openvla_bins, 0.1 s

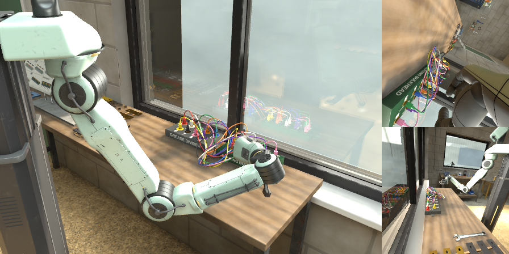R 233 78 1223, 50 -15 85, -86 -21 47, 16, tips 22 32 129, 23 82 131, 8 52 89, -14 48 79. Base. Camera 742, 0 -90 -44

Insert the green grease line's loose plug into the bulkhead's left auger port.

126 121 122 128 128 128 36 128 128 128 128 128 128 128 128 128 128 128 128 128 128 128
